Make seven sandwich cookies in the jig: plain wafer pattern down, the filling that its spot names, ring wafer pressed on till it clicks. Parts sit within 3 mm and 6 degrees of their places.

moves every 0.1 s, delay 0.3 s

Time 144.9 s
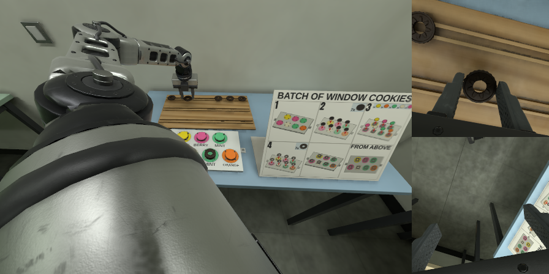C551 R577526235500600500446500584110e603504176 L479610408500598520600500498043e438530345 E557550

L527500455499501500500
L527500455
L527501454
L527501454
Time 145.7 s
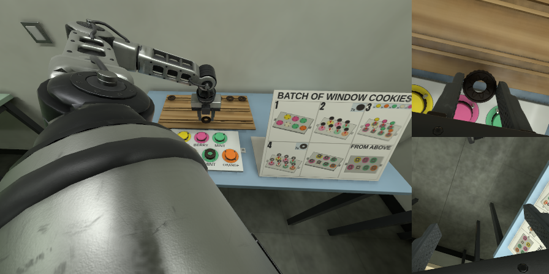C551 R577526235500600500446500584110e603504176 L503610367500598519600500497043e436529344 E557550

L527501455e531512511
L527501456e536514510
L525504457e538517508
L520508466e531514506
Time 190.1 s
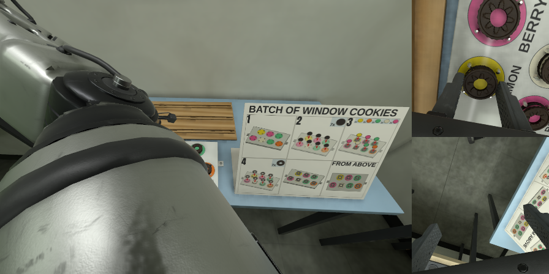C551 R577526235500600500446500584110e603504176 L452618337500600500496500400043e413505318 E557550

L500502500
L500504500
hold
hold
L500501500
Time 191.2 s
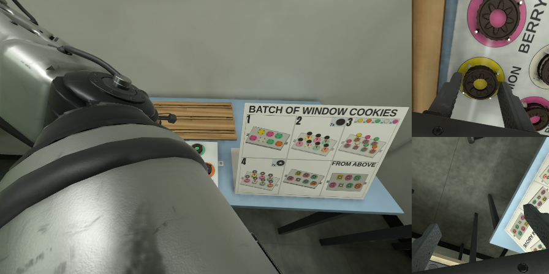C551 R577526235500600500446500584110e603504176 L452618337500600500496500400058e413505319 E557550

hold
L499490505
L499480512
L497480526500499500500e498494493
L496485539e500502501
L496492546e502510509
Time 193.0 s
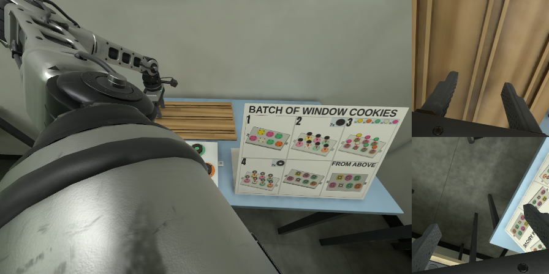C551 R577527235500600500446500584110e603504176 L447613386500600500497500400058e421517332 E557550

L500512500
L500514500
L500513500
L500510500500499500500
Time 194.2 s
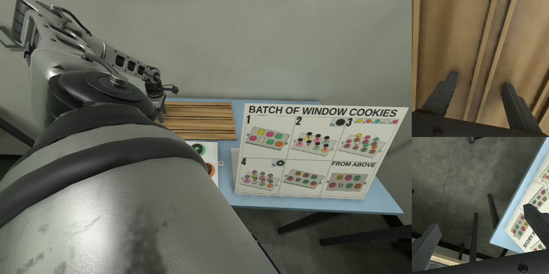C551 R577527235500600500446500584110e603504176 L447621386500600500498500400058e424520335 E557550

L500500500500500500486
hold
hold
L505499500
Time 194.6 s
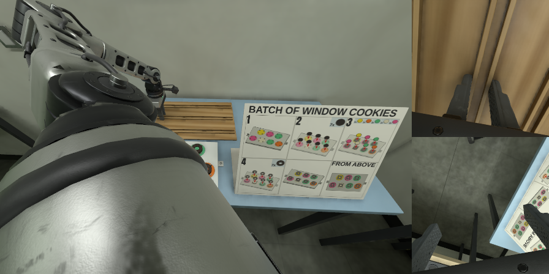C551 R577527235500600500446500584110e603504176 L447621386500600500498500400023e424520335 E557550

L511499499
L519499499
L524499499
L530500499
L534500498
L537500498
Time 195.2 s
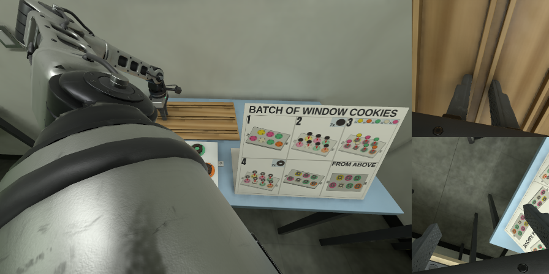C551 R577527235500600500446500584110e603504176 L452621385500600500498500400024e425521336 E557550

L538500498
L538500498
L537500498
L537500498
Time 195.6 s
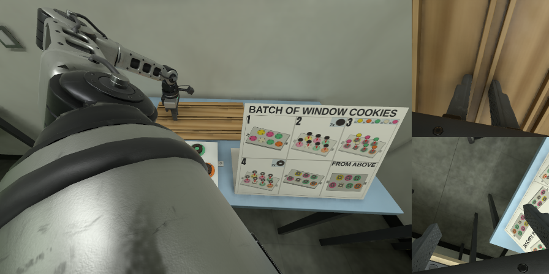C551 R577527235500600500446500584110e603504176 L466621385499600500499500400024e429524339 E557550

L537500498
L537500499
L537500499
L537500498
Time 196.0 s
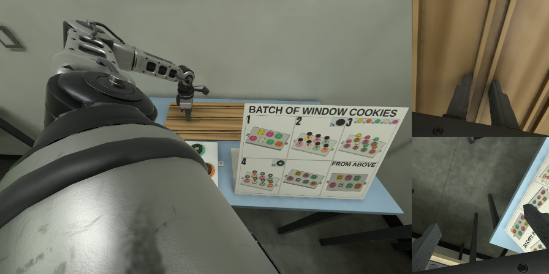C551 R577527235500600500446500584110e603504176 L482621384499600500499500400024e435530344 E557550

L538500498
L537500498
L537500498e525508507
L537500498e527506507
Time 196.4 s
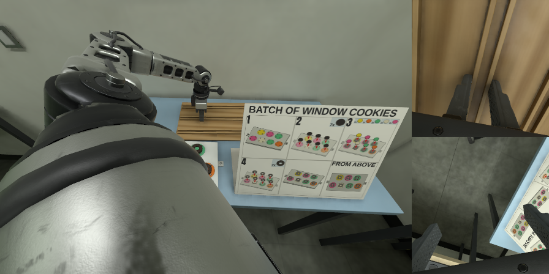C551 R577527235500600500446500584110e603504176 L498621383499600500499500400024e444535348 E557550

L537500498
L537500498
L537500499
L537500499
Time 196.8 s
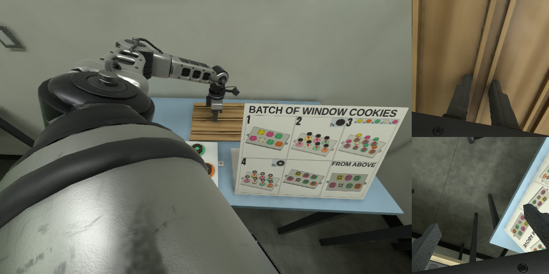C551 R577527235500600500446500584110e603504176 L514621383499600500499500400024e456540351 E557550

L537500498
L537500498
L537500498
L537500498
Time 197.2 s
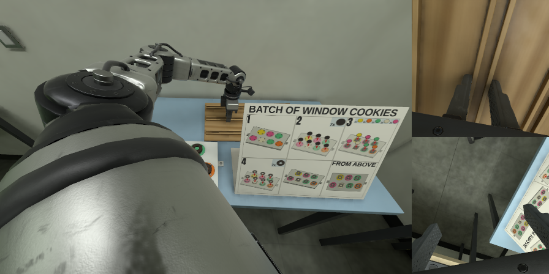C551 R577526235500600500446500584110e603504176 L530621382499600500499500400024e469543352 E557550

L536500499
L531500499
L526500499
L520500499
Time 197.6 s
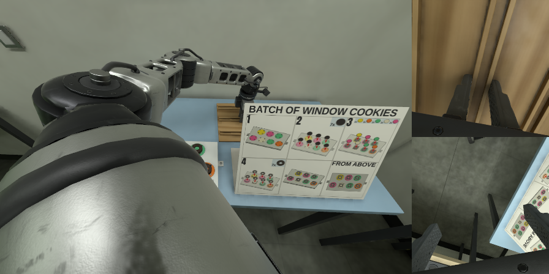C551 R577526235500600500446500584110e603504176 L546621381499600500499500400024e485546350 E557550

L515500499
L508500500
hold
hold
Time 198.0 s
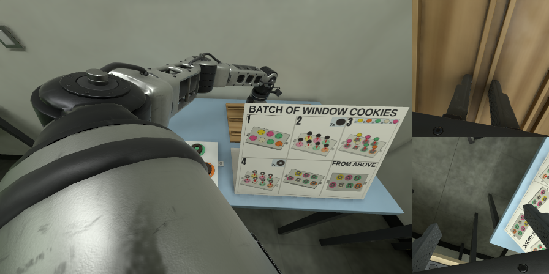C551 R577526235500600500446500584110e603504176 L558621380499600500498500400024e497547347 E557550

hold
L500499500500500499534
hold
hold
hold
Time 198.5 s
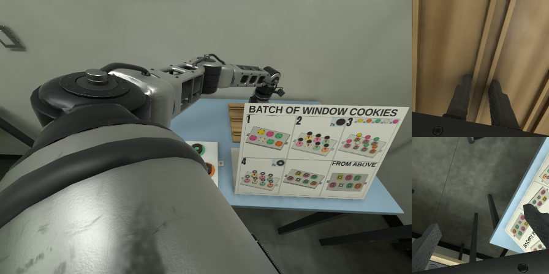C551 R577526235500600500446500584110e603504176 L560621380499600500498500400024e499547346 E557550

L500501500
hold
hold
hold
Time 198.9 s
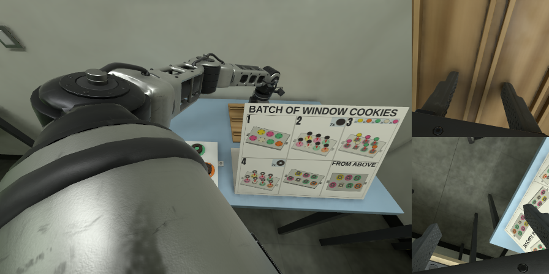C551 R577526235500600500446500584110e603504176 L560621380500600500498500400058e499547346 E557550

L499488499
L497474497500500500540
L491464491500500500540
L485460482500500500540
L479461476500500500516
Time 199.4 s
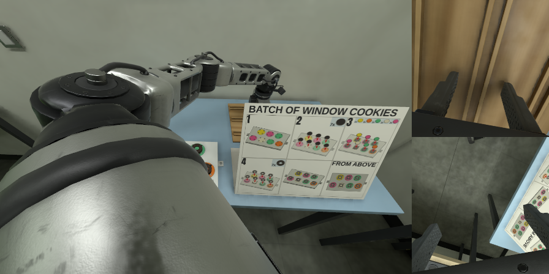C551 R577526235500600500446500584110e603504176 L559617380500600500498500400058e498547347 E557550

L475465471
L473469469
L473472469
L478478475
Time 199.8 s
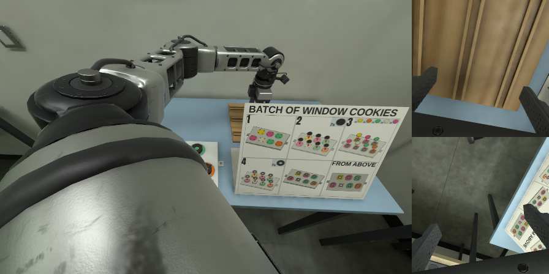C551 R577526235500600500446500584110e603504176 L552601372501600501498501400109e485539352 E557550

L484485482
L492492490
hold
hold
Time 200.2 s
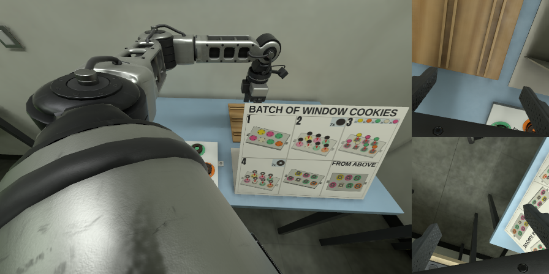C551 R577526235500600500446500584110e603504176 L542590360501600501498501400109e470535353 E557550

hold
hold
hold
hold
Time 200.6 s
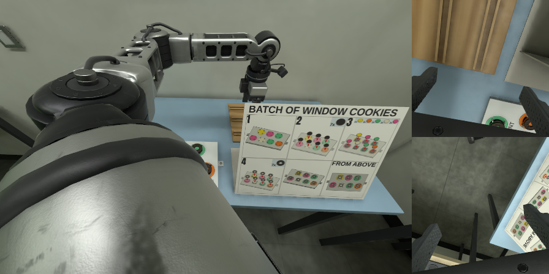C551 R577526235500600500446500584110e603504176 L540588358500600500498500400109e468534353 E557550

hold
hold
hold
hold
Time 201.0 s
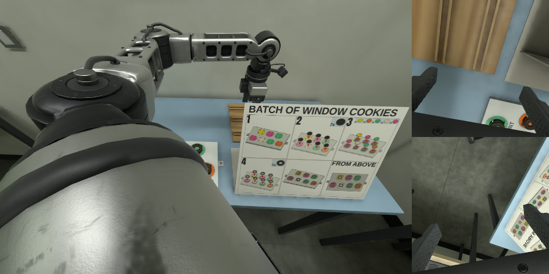C551 R577526235500600500446500584110e603504176 L540588358500600500498500400109e468534353 E557550

hold
hold
hold
hold
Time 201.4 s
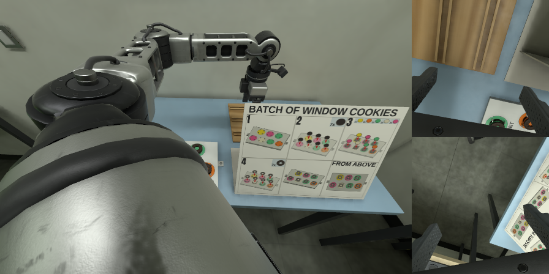C551 R577526235500600500446500584110e603504176 L540588358500600500498500400109e468534353 E557550

done
